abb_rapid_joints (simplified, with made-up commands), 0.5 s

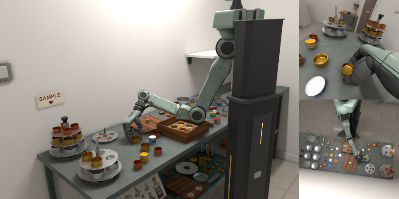R joints -48 16 95 40 -93 -29, 295 474 28, -37 -1 -93, -4 100 0, 29, tips 19 22 149, 20 87 151, 8 53 89, -14 49 79. Torso joints 634. Camera -949 967 657, 86 -42 -28, -44 -89 -4
MoveAbsJ [-47.7,15.8,95.0,39.6,-93.3,-28.7], v10, fine, tool0;
g_MoveTo 29.1;
Set_thumb [19.1,21.8,148.7];
Set_index [19.7,87.4,150.6];
Set_middle [7.8,52.6,89.3];
Set_ring [-13.5,48.5,79.5];
Set_torso [634.4];

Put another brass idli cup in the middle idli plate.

MoveAbsJ [-49.5,17.5,98.4,39.1,-95.9,-24.0], v80, fine, tool0;
g_MoveTo 12.1;
Set_thumb [20.1,32.7,147.5];
Set_index [20.8,76.0,148.4];
Set_middle [7.8,52.7,82.2];
Set_ring [-13.5,48.6,73.4];
